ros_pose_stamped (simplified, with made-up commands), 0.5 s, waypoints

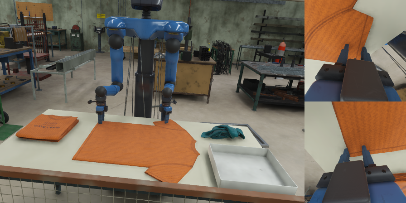R 360 -257 17, 0 0 -100, 100 0 0, 41. L 264 204 18, 0 0 -100, -85 -53 0, 40. Base. Camera 1822 178 736, -94 -5 -35, -7 100 6
right_pose: {position: {x: 0.3601, y: -0.2568, z: 0.0167}, orientation: {x: -0.707, y: -0.707, z: -0.001, w: 0.000}}
right_gripper: {position: 0.0411}
left_pose: {position: {x: 0.2637, y: 0.2036, z: 0.0178}, orientation: {x: -0.874, y: 0.485, z: 0.001, w: 0.001}}
left_gripper: {position: 0.0400}
base: {forward: 0.0000, left: 0.0000, turn_left: 0.000}

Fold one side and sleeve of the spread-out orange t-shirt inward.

right_pose: {position: {x: 0.3602, y: -0.2568, z: 0.0131}, orientation: {x: -0.708, y: -0.707, z: 0.001, w: 0.001}}
right_gripper: {position: 0.0400}
left_pose: {position: {x: 0.2635, y: 0.2036, z: 0.0131}, orientation: {x: -0.874, y: 0.485, z: 0.000, w: -0.001}}
left_gripper: {position: 0.0395}
base: {forward: 0.0000, left: 0.0001, turn_left: 0.000}
